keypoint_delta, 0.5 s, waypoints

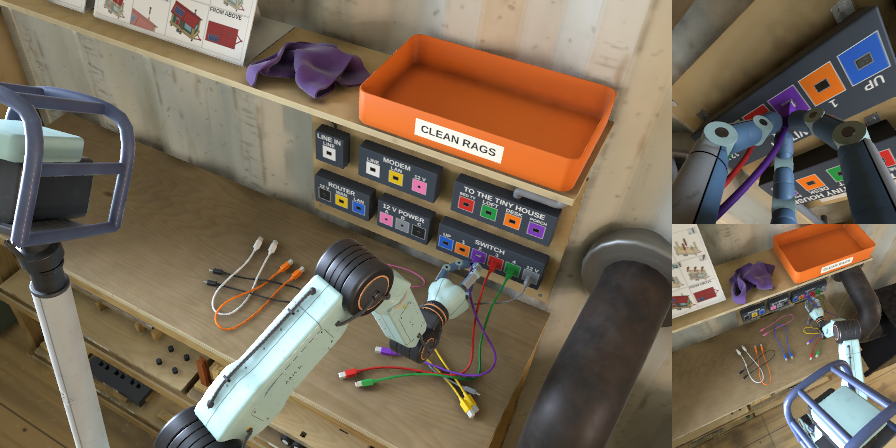R 306 1159 1039, 60 0 80, -32 -92 24, 9, tips 0 -11 147, 11 6 147, -12 6 147. Base. Camera 1298, 0 70 72, 100 0 0

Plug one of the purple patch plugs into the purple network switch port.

R500499503497492503502508499t500502500i492495500m503499499 B500500500
